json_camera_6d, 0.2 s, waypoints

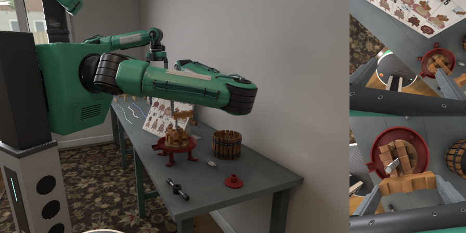R 40 -22 1064, 0 93 38, 96 -10 25, 97. L -100 -238 1255, 2 96 26, 84 12 -53, 110. Base. Camera 512, -3 -96 -27
{"right": {"position": [0.040, -0.022, 1.064], "rotation": [-0.272, -0.363, 0.891, 0.962, -0.098, 0.254], "gripper": 0.097}, "left": {"position": [-0.100, -0.238, 1.255], "rotation": [0.541, -0.234, 0.807, 0.840, 0.125, -0.527], "gripper": 0.110}, "base": [0.000, 0.000, 0.000]}

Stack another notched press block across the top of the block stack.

{"right": {"position": [0.025, -0.009, 1.066], "rotation": [-0.345, -0.356, 0.868, 0.938, -0.108, 0.329], "gripper": 0.087}, "left": {"position": [-0.099, -0.238, 1.255], "rotation": [0.541, -0.235, 0.807, 0.840, 0.124, -0.528], "gripper": 0.110}, "base": [0.000, 0.000, 0.000]}
